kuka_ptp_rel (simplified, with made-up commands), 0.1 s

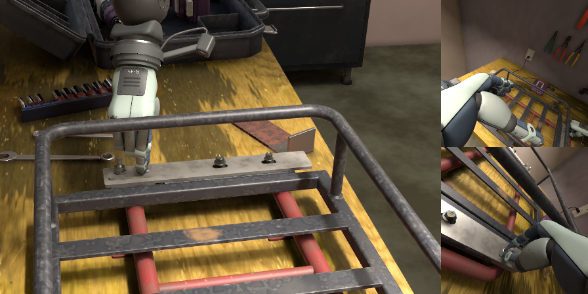R joints 108 11 -12 41 -53 -31 -20, 670 -197 986, 1 4 -100, 63 77 4, 0, tips 13 33 103, 13 52 105, 6 38 53, -9 36 47. L joints 158 49 66 103 57 -16 31, 517 161 1351, 33 -78 -53, -86 -48 17, 81, tips 13 10 103, 18 -89 104, 3 -89 105, -11 -90 102. Torso joints 756. Camera 1046 505 1470, -50 -71 -50, -83 56 2

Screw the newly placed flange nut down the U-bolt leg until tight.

R: PTP_REL {A1 -0.04, A2 0.01, A3 0.04, A4 -0.07, A5 0.01, A6 -0.05, A7 0.01}
